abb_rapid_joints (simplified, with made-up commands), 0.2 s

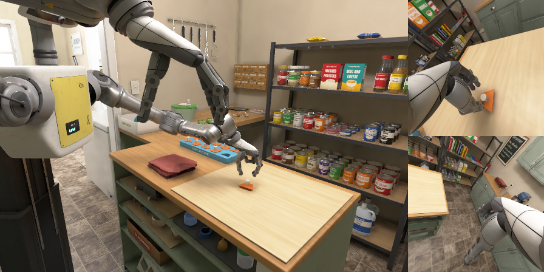R joints 1 123 13 123 100 -54 45, 532 -417 436, 0 0 -100, 100 0 0, 104, tips 9 -10 133, 25 112 135, 7 113 135, -11 113 131. L joints 50 31 -52 91 27 -77 59, 746 123 82, 0 0 -100, -100 0 0, 38, tips 14 -24 134, 26 -77 136, 7 -77 136, -11 -44 71. Torso joints 811. Base. Camera 578 -809 515, -2 96 -28, 100 2 0
T_ROB_R: MoveAbsJ [1.5,123.3,13.3,123.5,100.3,-54.1,44.9], v10, fine, tool0;
T_ROB_R: g_MoveTo 103.7;
T_ROB_R: Set_thumb [8.8,-10.0,133.1];
T_ROB_R: Set_index [24.9,112.3,134.9];
T_ROB_R: Set_middle [6.5,112.7,135.3];
T_ROB_R: Set_ring [-11.4,113.1,131.3];
T_ROB_L: MoveAbsJ [50.2,31.3,-51.8,90.8,26.8,-77.0,59.5], v10, fine, tool0;
T_ROB_L: g_MoveTo 37.5;
T_ROB_L: Set_thumb [14.1,-23.7,134.3];
T_ROB_L: Set_index [25.9,-77.5,135.6];
T_ROB_L: Set_middle [6.6,-77.4,135.7];
T_ROB_L: Set_ring [-10.6,-43.7,71.3];
Set_torso [811.3];
Set_base [0.0,0.0,0.0];

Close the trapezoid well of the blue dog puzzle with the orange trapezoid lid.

T_ROB_R: MoveAbsJ [1.4,123.4,13.4,123.4,100.3,-54.0,44.9], v10, fine, tool0;
T_ROB_L: MoveAbsJ [49.5,31.0,-52.1,89.9,26.1,-75.8,59.5], v50, fine, tool0;
T_ROB_L: g_MoveTo 34.5;
T_ROB_L: Set_thumb [14.1,-25.7,134.3];
T_ROB_L: Set_index [25.9,-74.5,135.6];
T_ROB_L: Set_middle [6.6,-74.4,135.7];
T_ROB_L: Set_ring [-10.6,-43.9,71.7];
